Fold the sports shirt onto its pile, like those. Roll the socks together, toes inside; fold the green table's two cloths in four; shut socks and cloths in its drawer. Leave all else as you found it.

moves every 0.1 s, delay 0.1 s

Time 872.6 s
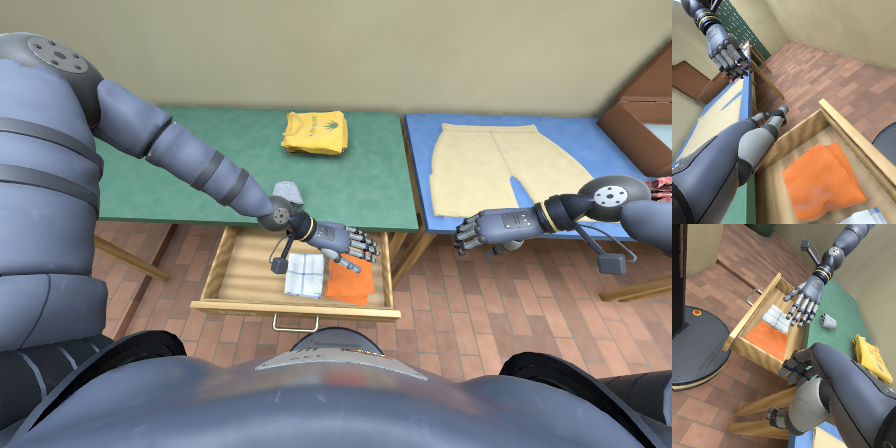C558 R581616304501600500401501514044t514518624i521576625m504576625r487577622l472579609e640549237 L503636308513599499401513505022t558402580i523371610m504360613r483362604l461381590e420532318 E503558

Lt471544501i497573507m503583459r507590465l516577482
Lt470538493i500543498m502541455r506556446l513559460
Lt479525492i501512497l509524461
Lt491511498i500502499m500502493l504503482
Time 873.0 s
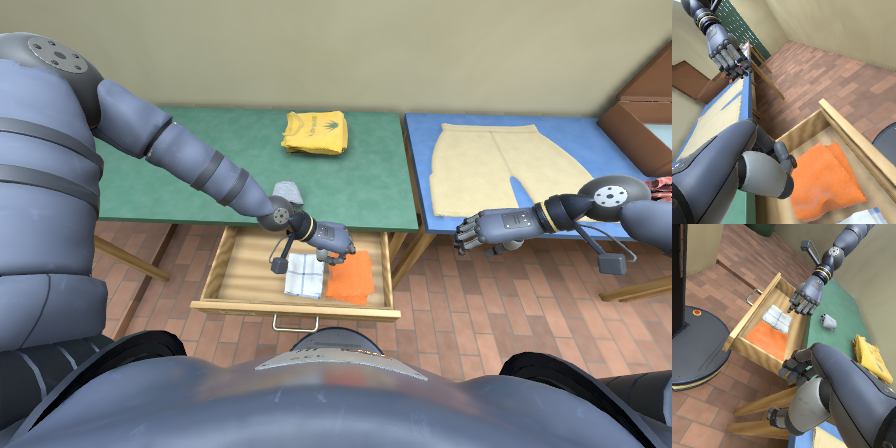C558 R581616304501600500401501514044t514518624i521576625m504576625r487577622l472579609e640549237 L503636308513599499401513505000t530448585i517452625m506455581r490459574l476461570e419532318 E503558

Lt497502497m500501495l501500495
L506503498500500499500t498502498i500503499l500500497
L516509495500500498500i500503499
L524513492500500497500
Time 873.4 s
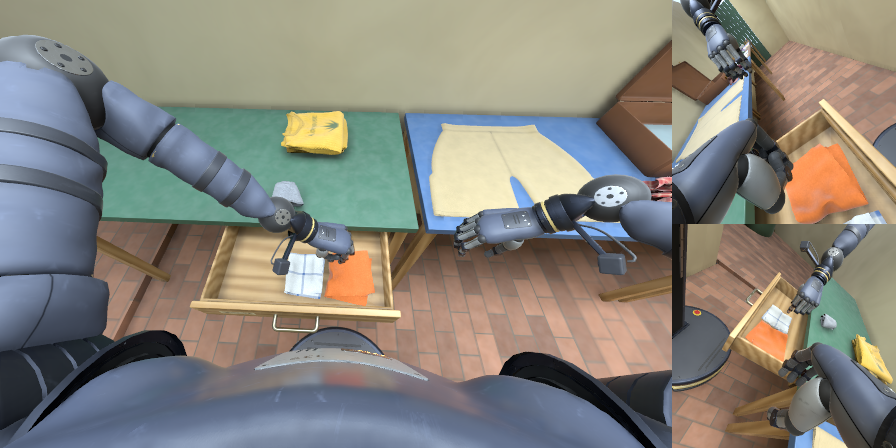C558 R581616304501600500401501514044t514518624i521576625m504576625r487577622l472579609e640549237 L504637308514599499401514505000t522455581i517453624m506457575r490460566l477461560e420533318 E503558

L527514491500500497500i500501500
L527514491500500496500
L527514491500500496500i500499501
L526514491500500497500i500499501
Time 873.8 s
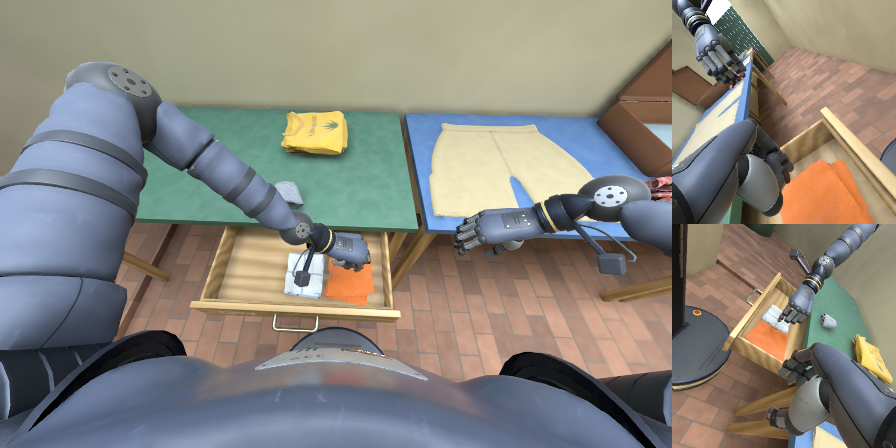C558 R581616304501600500401501514044t514518624i521576625m504576625r487577622l472579609e640549237 L516643304519598499402519505000t521456580i517454624m506457575r490460566l477462559e430541322 E503558

Re500500499 L526514491500500497500e519524503
L521516493500500497500e508528501
L512519496e502529499
L505521499e497530497
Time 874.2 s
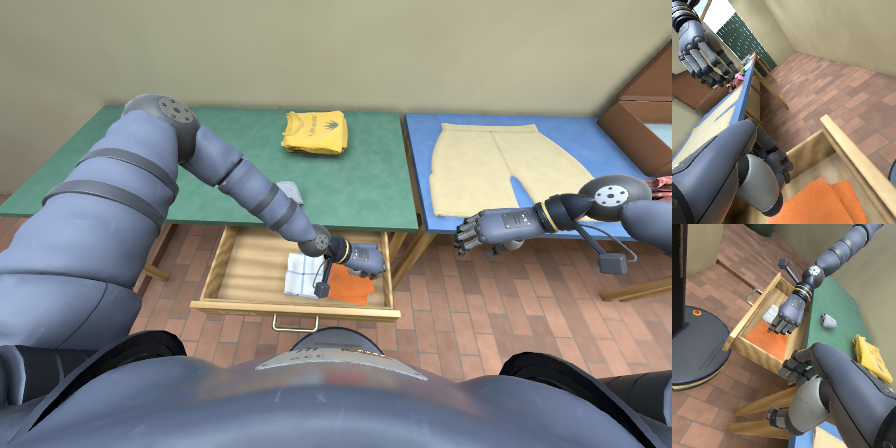C558 R581616304501600500401501514044t514518624i521576625m504576625r487577622l472579609e640549237 L526649301523597498403523505000t521456580i518453624m506457575r490460566l477462559e437550323 E503558

L502522499i500501500e495529496
L502523499i500499500e496529495
L502523499e499525495
L503522499
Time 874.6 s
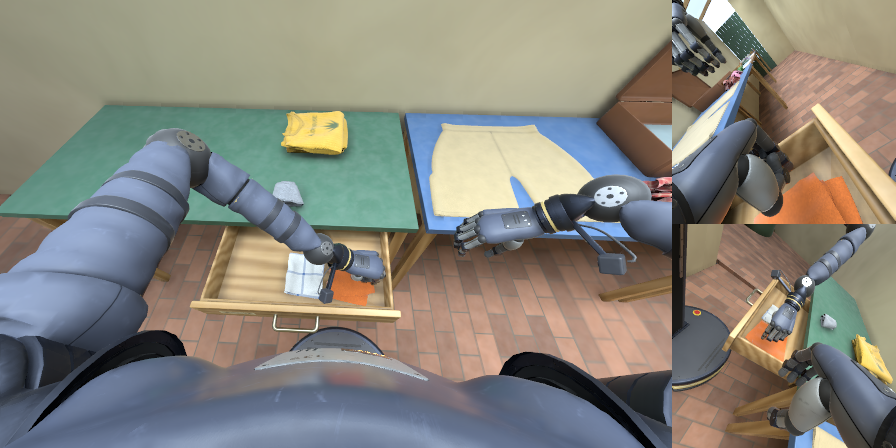C558 R581616304501600500401501514044t514518624i521576625m504576625r487577622l472579609e640549237 L527659300523597498403523505000t521456580i518453624m506457575r490460566l477462559e437563321 E503558

L503522499i499498501
L502518499i499498501
hold
hold
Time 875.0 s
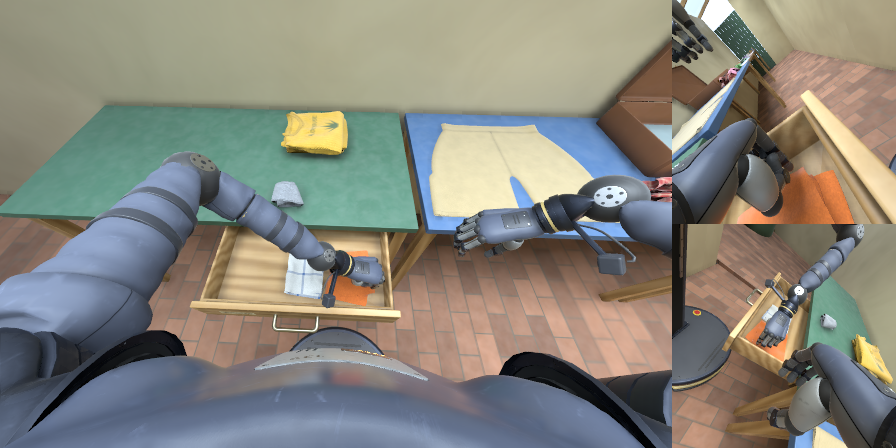C558 R581616304501600500401501514044t514518624i521576625m504576625r487577622l472579609e640549237 L528668300523597498403523505000t521456580i517452624m506457575r490460566l477462559e437572319 E503558

hold
L500500500
L500502500
L500506500
L501509500
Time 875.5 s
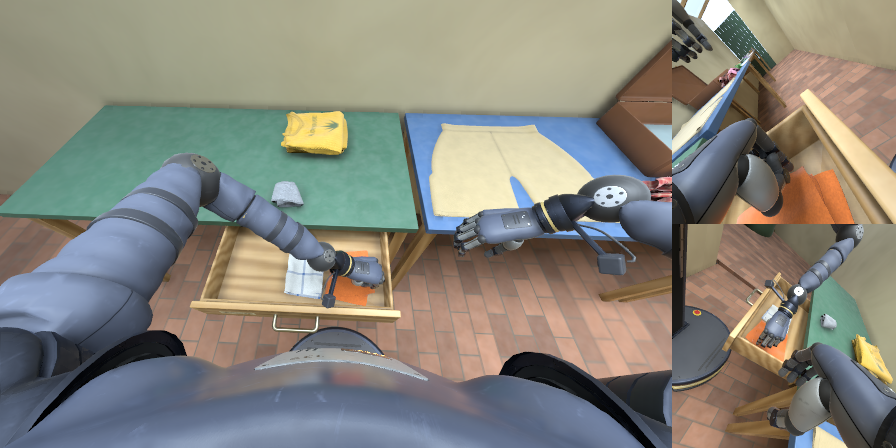C558 R581616304501600500401501514044t514518624i521576625m504576625r487577622l472579609e640549237 L528668300523597499403523505000t521456580i517453624m506457575r490460566l477462559e437573319 E503558

L501510500
L501508500
L500506500
L500504500
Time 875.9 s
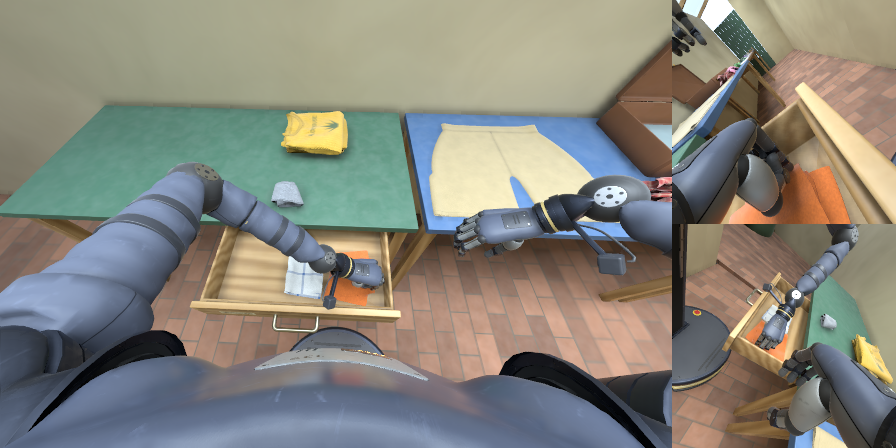C558 R581616304501600500401501514044t514518624i521576625m504576625r487577622l472579609e640549237 L529672300523597498403523505000t521456580i517453624m506457575r490460566l477462559e437577317 E503558

L500504500
hold
hold
hold
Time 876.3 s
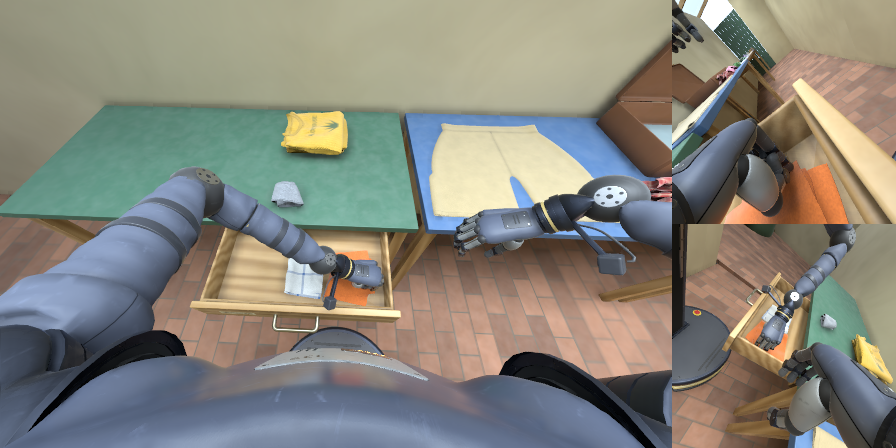C558 R581616304501600500401501514044t514518624i521576625m504576625r487577622l472579609e640549237 L529673300523597498403523505000t521456580i517453624m506457575r490460566l477462559e437579317 E503558

L500501500
L500503500
hold
hold
hold
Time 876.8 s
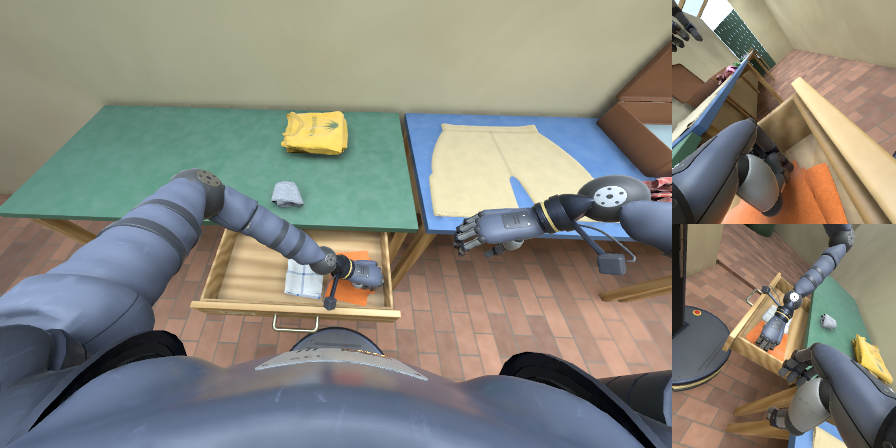C558 R581616304501600500401501514044t514518624i521576625m504576625r487577622l472579609e640549237 L529674300523597499403523505000t521456580i517453624m506457575r490460566l477462559e437580316 E503558

L500501499i500498501
L500502499
L499502498
L499501496
L499501495
L499501496
